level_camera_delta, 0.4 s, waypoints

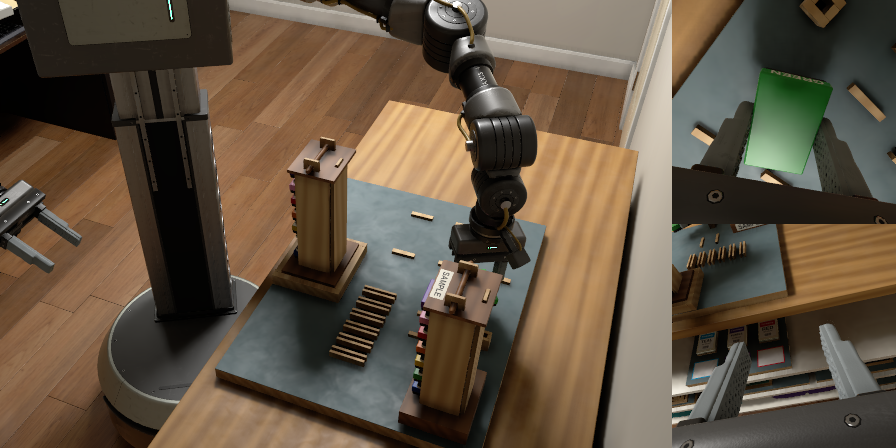R -429 747 828, 82 48 -33, -37 0 -93, 56. L 240 860 866, -2 100 -1, -99 -2 -12, 47. Base. Camera 1756, 0 64 77, 100 0 0

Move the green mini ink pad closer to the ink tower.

R500500500 L362487465503454507494
